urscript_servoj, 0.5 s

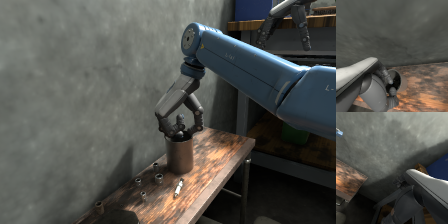R joints 78 55 -90 121 -136 73 -106, 693 -214 807, 0 0 -100, 100 0 0, 136, tips 21 -15 175, 30 148 177, 6 149 178, -18 150 173, -40 147 146. L joints 34 20 -31 81 15 -92 60, 795 236 592, -24 -17 -96, -77 -56 29, 3, tips 24 -49 155, 25 -85 157, 9 -62 100, -14 -58 90, -30 -56 83. Torso joints 256. Camera 419 692 909, 65 -66 -37, -73 -68 -7
servoj([1.3688, 0.9580, -1.5639, 2.1161, -2.3737, 1.2696, -1.8562]) # right
rq_move(0) # right
set_thumb([0.021, -0.015, 0.175]) # right
set_index([0.030, 0.148, 0.177]) # right
set_middle([0.006, 0.149, 0.178]) # right
set_ring([-0.018, 0.150, 0.173]) # right
set_little([-0.040, 0.147, 0.146]) # right
servoj([0.5970, 0.3469, -0.5413, 1.4211, 0.2629, -1.6135, 1.0420]) # left
rq_move(249) # left
set_thumb([0.024, -0.049, 0.155]) # left
set_index([0.025, -0.085, 0.157]) # left
set_middle([0.009, -0.062, 0.100]) # left
set_ring([-0.014, -0.058, 0.090]) # left
set_little([-0.030, -0.056, 0.083]) # left
set_torso([0.256])

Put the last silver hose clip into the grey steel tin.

servoj([0.5917, 0.3581, -0.5419, 1.4777, 0.2474, -1.6441, 1.0541]) # left
rq_move(231) # left
set_thumb([0.024, -0.041, 0.155]) # left
set_index([0.024, -0.092, 0.157]) # left
set_middle([0.009, -0.062, 0.106]) # left
set_ring([-0.014, -0.057, 0.093]) # left
set_little([-0.030, -0.056, 0.084]) # left
